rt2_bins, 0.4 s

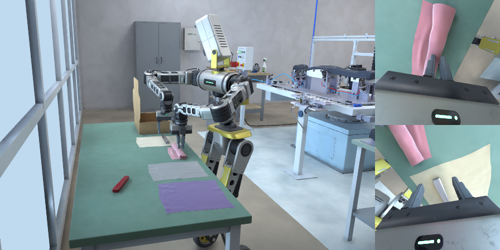R 346 -81 77, 0 0 -100, 90 -43 0, 70. L 343 80 36, 0 0 -100, -96 27 0, 12. Base. Camera 1180 1539 580, -50 -83 -25, -86 51 2

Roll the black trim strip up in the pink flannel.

0 128 128 128 128 128 128 94 128 128 124 128 128 128 227 128 128 128
